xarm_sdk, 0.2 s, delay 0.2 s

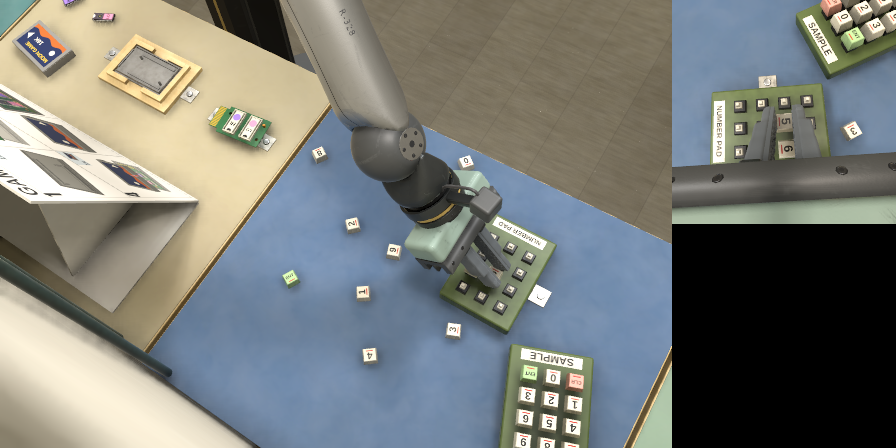R 610 -378 60, 63 0 -78, 0 -100 0, 15. Base. Camera 673 -671 822, -31 29 -90, 83 54 -11
arm.set_servo_cartesian([610.3, -377.5, 59.8, 179.8, -39.1, 0.0])
arm.set_gripper_position(113)
base.move(0.0, 0.0, 0.0)

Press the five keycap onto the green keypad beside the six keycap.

arm.set_servo_cartesian([610.3, -377.6, 45.2, 179.8, -39.2, 0.0])
arm.set_gripper_position(0)
base.move(-0.1, 0.0, 0.0)
